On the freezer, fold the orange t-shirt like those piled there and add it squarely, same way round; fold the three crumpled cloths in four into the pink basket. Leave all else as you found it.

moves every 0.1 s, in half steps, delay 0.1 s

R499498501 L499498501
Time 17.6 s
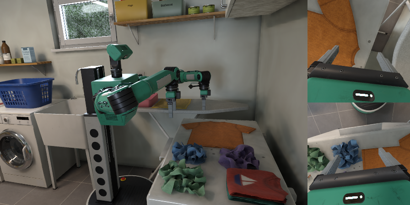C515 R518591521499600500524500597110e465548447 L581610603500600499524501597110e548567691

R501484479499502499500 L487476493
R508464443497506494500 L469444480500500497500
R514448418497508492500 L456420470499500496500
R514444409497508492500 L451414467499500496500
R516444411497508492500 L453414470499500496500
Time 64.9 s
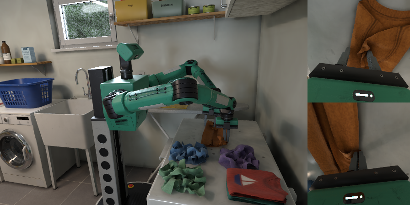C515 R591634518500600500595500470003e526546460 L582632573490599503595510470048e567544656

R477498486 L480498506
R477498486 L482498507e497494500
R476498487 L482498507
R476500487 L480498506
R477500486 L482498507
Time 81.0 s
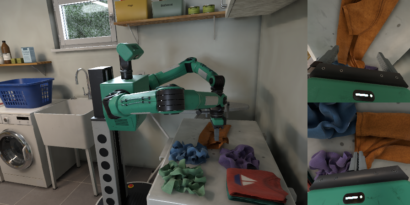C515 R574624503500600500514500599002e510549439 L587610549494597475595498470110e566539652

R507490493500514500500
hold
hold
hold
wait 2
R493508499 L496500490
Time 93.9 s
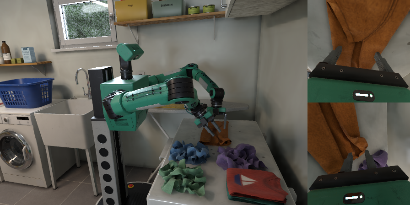C515 R580624521559577475570436469040e522544454 L588631557491597476594500465094e568551657

R518510496493500484500 L500514500
R514510494 L499510501
R510510496 L497508500
R506510497 L497506500
R506510497 L497506500
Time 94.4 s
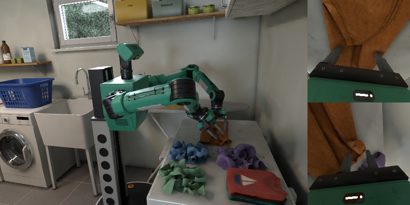C515 R584627520565571472565430471040e524546457 L588634557491597476594500465094e569553656

R507510496 L499504501
R507510496 L497504500
R510506496
R513502496 L497502500
R514498494
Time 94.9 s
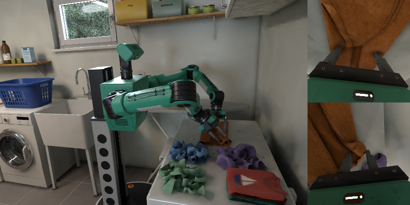C515 R587630518564571472565430472040e525548457 L588635557491597476594500465095e569554656

R513498493
R514498492
R516500493
R514500494
R513498496
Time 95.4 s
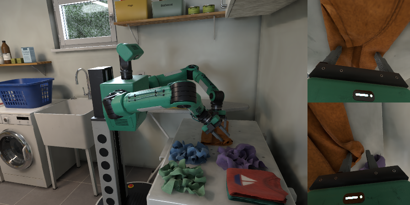C515 R591630517564571472565430471040e525548456 L588635557491597476594500465095e569554656

hold
R501498499
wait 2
R499498499501500499492
R500498500
hold
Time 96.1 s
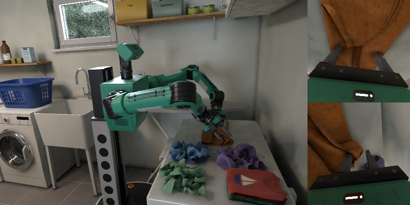C515 R593630516565571472565430471038e525549456 L588635557491597476594500465094e569554656

hold
R496500501499500499492
R494502503
R494504503500500500492
R493504501e503498506
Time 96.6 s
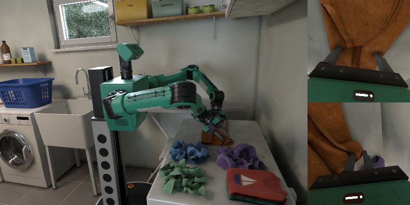C515 R592631516565570472564429471024e525549456 L588635557491597476594500465095e569554656

R492504503500500500493
R492502503
R494504503500500500495
R496502501
hold
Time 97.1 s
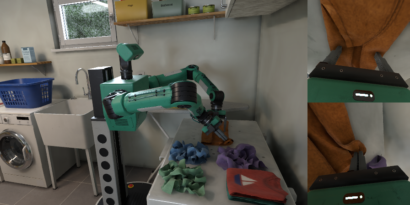C515 R591632517565571472564429471002e525549457 L588635557491597476594500465095e569554656

R497500500
hold
hold
R496494499
R493488499
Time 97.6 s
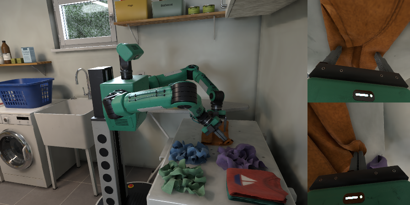C515 R591632517565571472564429471002e525549457 L588635557491597476594500465095e569554656

R489482497
R486482497
R487486499
R493494499
hold
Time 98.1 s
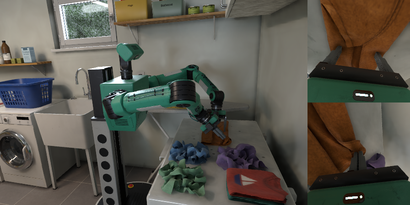C515 R588629517565571472564429471002e524547456 L588635557491597476594500465095e569554656

hold
hold
R493498496
R489496492
R486496489
R486496489
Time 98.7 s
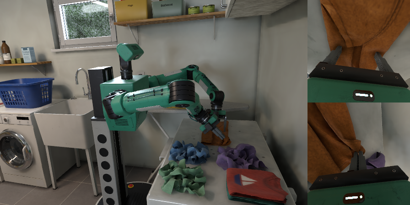C515 R587629515565571472564429471002e523547455 L588635557491597476594500465095e569554656

R486496489
R484498490
R484500493
R483502494
R482502496
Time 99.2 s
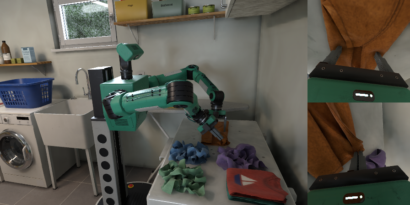C515 R584629513565571472565429471002e521547452 L588635557491597476593500464094e569554656

R480504497
R480504497
R483504497
R489500497
hold
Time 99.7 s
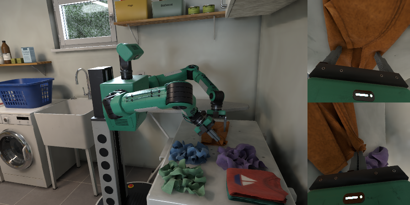C515 R579630513565571472565429471002e520548450 L588635556491597476593500464094e569554656

hold
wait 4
R504494499503502511500
R511490497508502523500e492482497
R516486499510500527500
R516486499510500527500
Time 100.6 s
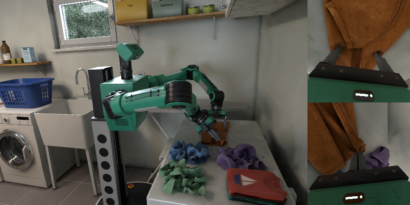C515 R580629512559576474569435469002e519546450 L588635556491597476593499464094e569554656

R516486499513500527500
R516484499513500527500
R514484500511500525500
R514484500511500525500
R514486500511500525500
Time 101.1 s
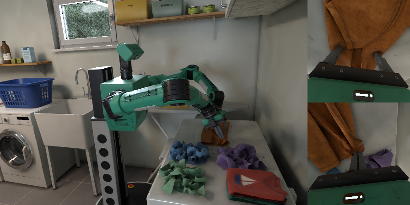C515 R584626512539590483583457464002e517544449 L588635556491597476593500464094e569554656

R513486499510500527500
R517490497510500524500
R520494497508500520500
R521498496507500516500
R521496496507500516500
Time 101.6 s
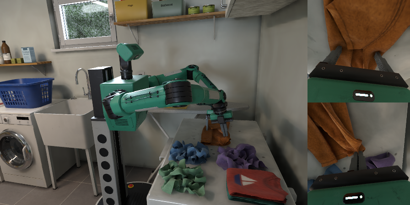C515 R589623512519598492590480460002e519546450 L588635556491597476593499464094e569554656

R523496494507500516500e518512518
R521498493506500517500
R520498494506500517500
R521498496507500516500
R518502496508500517500
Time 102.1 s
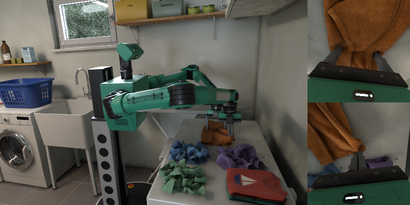C515 R595623511504600498592496460002e523549454 L588635556491597476593499464095e569553656

R516508496508500520500
R516510496508500523500
R516510496508500523500
R514510494508500523500
R514510494508500520500
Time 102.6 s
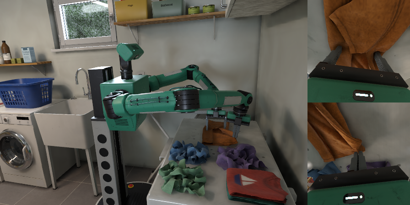C515 R600625510485599506590516460002e529556460 L588635556491597476593499465095e569553656

R516510496508500520500
R516508496508500520500
R507504499504500513500
hold
R497498497
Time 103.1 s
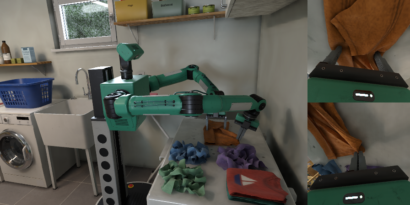C515 R605627509469594514586534462002e535563470 L588635556491597475594499465094e569553656

R497498497500500500500
hold
hold
R496508499494500489500
R493516499490500479500
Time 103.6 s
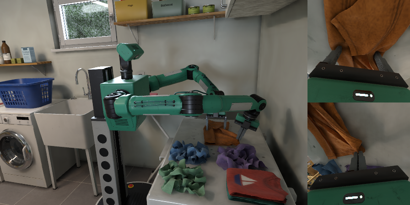C515 R604627509469594514586534462002e535563470 L588635556491597475594499465094e569553656

R492518497489500475500
R493516499489500475500
R490512499490500476500
R486508500493500479500
R483504500493500482500e484482479
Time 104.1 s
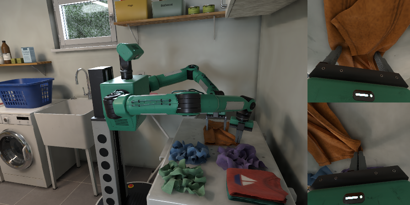C515 R603632509488599505591512460002e530559461 L588635556491597475594499465094e569553656

R486502500492500483510e489482486
R489500500494500489507e493486493
Re499498499
hold
R499498501500500500508
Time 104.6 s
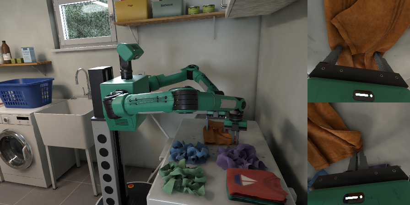C515 R600633509500600500592500460008e527555457 L588635557491597476594499465094e569554656

hold
R499494501500500500503
R500486500
R499478499500500500503
R497472500
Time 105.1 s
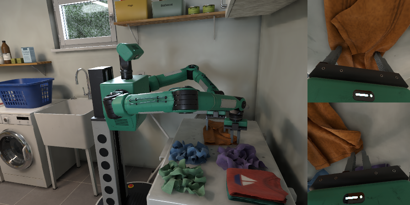C515 R600632509500600500592500460019e527555457 L588635557491597476594500465094e569553656

R496470501500500500533
R494464506
R489460508500500500540
R484458513500500500533
R484460513
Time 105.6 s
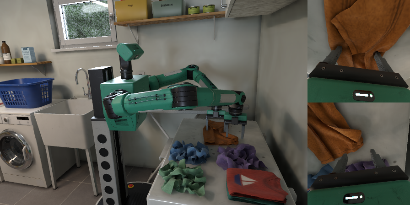C515 R599624510500600500592500460076e525551456 L588635557491597476594500465094e569553656

R490472507
hold
hold
hold
hold
R506506508500500500478
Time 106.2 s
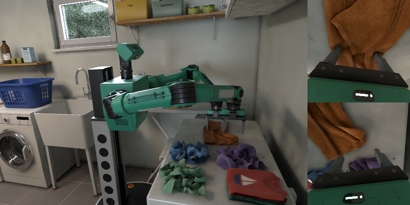C515 R597619511500600500592500460088e524548456 L588635557491597476594500465094e569553656

R514514514500500500460
R517518517500500500460
R517516517500500500460
R516516516500500500476
R516516518500500500475
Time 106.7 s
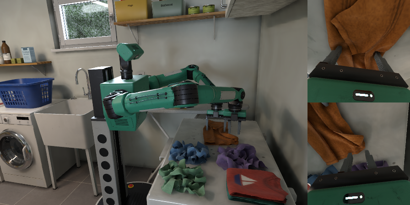C515 R601622514500600500592500460025e527551460 L588635557491597476594500465094e569553656

R517516517
R514516517
R507518510
R500520503
R496520499
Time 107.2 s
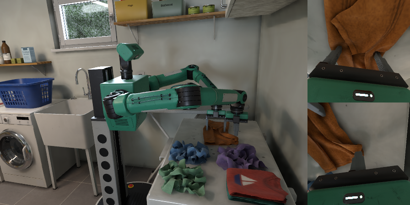C515 R605627518499600500592500460000e531554465 L588635557491597476594500465094e569553656

R496520499
R497520500
R496520499
R490512499
R483504497
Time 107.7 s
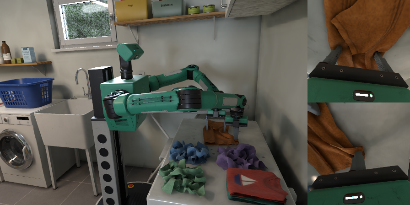C515 R604632518500600500592500460000e531557465 L588635557491597476594499465094e569553656

R479498499e494494492
R480498497e494494492
R482498499e494498492
R482498499e494500492
R479498499e494498492
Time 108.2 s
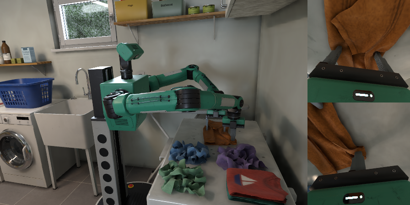C515 R600633517500600500592500460000e530555462 L588635557491597476594499465094e569553656

R479498499
R480500497
R482500499
hold
R494498500
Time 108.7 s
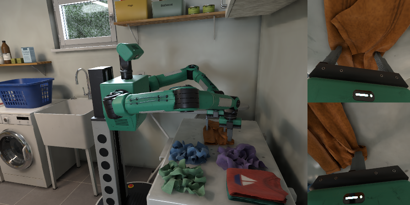C515 R595633517500600500592500460000e528554459 L588635557491597476594499465094e569553656

hold
hold
R499490499
R500480497
R503476497
R501478496
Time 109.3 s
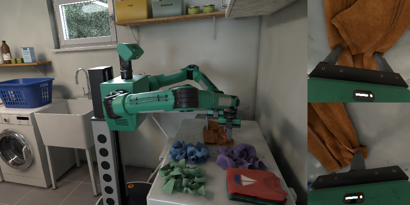C515 R595632517500600500592500460000e527553458 L588635557491597476594500465094e569553656

R504486490
R506494483
R506498480
R504500482
R501506487
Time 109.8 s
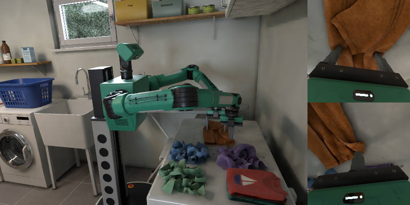C515 R596629514500600500592500460000e526553457 L588635557491597476594500465094e569553656

R499514496
R500518500
R499520501
R497520500
R497518500
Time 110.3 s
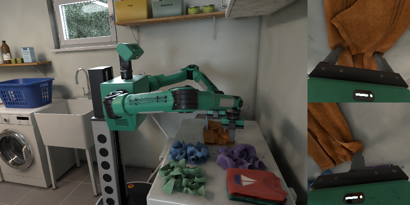C515 R597633512500600500592500460000e526555457 L588635557491597476594499465094e569553656

R499510501
hold
hold
hold
R497498494
R499498490
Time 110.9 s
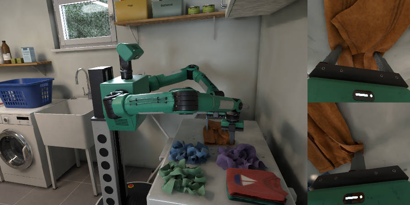C515 R597635512500600500592500460000e527556457 L588635557491597476594499465094e569553656

R499498487
R499500487
R499500487
R500498486
R500498486
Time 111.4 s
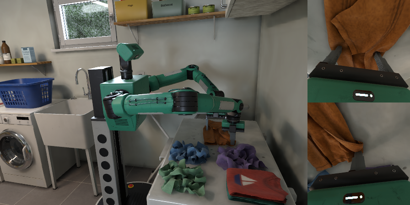C515 R597635509500600500592500460000e526556455 L588635557491597476594499465094e569553656

R499498487
R500498489
R500498489
R499498487
R499498487
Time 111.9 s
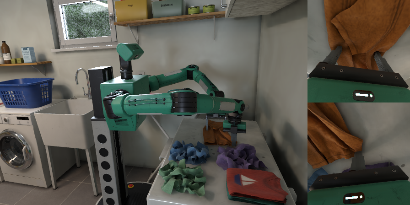C515 R597635506500600500592500460000e525557453 L588635557491597476594499465094e569553656

hold
hold
hold
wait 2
R499490499 L499492501
R499482496 L499482504
